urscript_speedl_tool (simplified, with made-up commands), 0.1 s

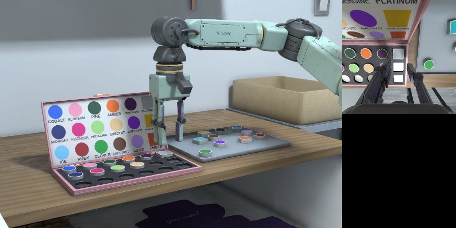R -6 278 1099, -1 100 0, 87 1 49, 39. Base. Camera 345, 0 20 98, 100 1 0

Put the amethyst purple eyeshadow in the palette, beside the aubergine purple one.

speedl(in_tool([0.054, 0.223, 0.003, 0.00, 0.00, 0.00]), a=5)
rq_move(171)
set_base([0.000, 0.000, 0.00])
